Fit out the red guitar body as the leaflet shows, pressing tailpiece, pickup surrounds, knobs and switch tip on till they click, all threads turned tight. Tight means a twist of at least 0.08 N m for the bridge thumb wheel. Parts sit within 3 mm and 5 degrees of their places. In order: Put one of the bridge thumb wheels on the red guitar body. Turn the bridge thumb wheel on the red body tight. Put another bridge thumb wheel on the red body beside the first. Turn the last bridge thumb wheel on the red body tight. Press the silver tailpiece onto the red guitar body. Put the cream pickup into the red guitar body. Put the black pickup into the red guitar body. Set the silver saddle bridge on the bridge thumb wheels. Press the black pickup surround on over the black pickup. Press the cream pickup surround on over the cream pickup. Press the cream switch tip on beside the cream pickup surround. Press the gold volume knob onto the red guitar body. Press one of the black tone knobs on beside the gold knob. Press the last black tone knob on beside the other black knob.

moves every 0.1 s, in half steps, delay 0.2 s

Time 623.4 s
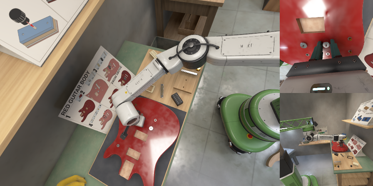C567 R465691279500600500402500518028e528607326

R502500501500386500500
R502500501500386500500
R500500500500386500500
R500498500500386500500
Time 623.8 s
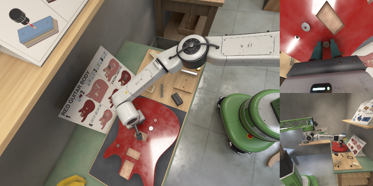C567 R465691279500600500421500439028e528607326

R500498500500386500500
R500498500500386500500
R500500500500394500500
R502500501500432500500
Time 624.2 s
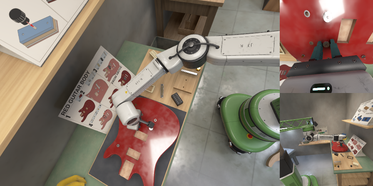C567 R464691279500600500492500400028e528607326

hold
hold
R500500500502500501486
hold
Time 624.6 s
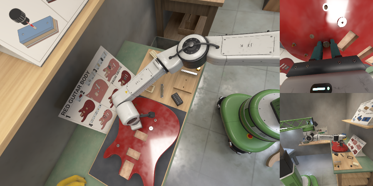C567 R465691279500600500532500405028e528607326

R500498500
hold
hold
hold
